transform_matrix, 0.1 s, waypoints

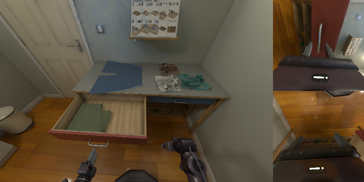R 324 -231 697, 26 0 -97, 0 100 0, 110. L 287 261 704, 96 -6 -26, 26 -2 97, 44. Base. Head 0 43. Camera 134 1 1376, 73 0 -68, 0 -100 0
right matrix: -0.966 0.002 0.258 0.324 0.001 1.000 -0.002 -0.231 -0.258 -0.002 -0.966 0.697; gripper: 0.110
left matrix: 0.060 0.259 0.964 0.287 0.998 -0.021 -0.056 0.261 0.005 0.966 -0.260 0.704; gripper: 0.044
base: 0.000 0.000 0.000
head: 0.001 0.750

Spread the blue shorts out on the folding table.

right matrix: -0.968 0.004 0.252 0.324 0.005 1.000 0.004 -0.230 -0.252 0.005 -0.968 0.741
left matrix: 0.063 0.262 0.963 0.287 0.998 -0.021 -0.059 0.261 0.004 0.965 -0.263 0.748
head: -0.009 0.750
